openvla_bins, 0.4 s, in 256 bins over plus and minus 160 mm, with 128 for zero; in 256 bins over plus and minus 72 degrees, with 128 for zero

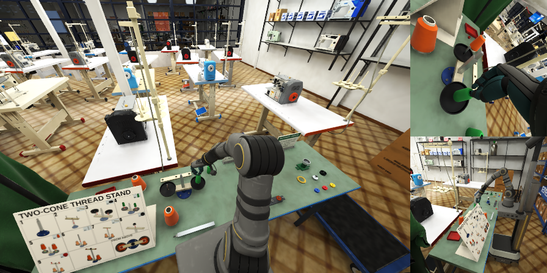R -41 201 742, 1 77 64, -97 -15 19, 2, tips 12 32 104, 17 47 105, 3 46 105. Base. Camera 775, 0 -77 -64

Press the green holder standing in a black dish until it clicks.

128 136 135 128 128 128 9 128 128 128 128 128 128 128 128 128 128 128 128
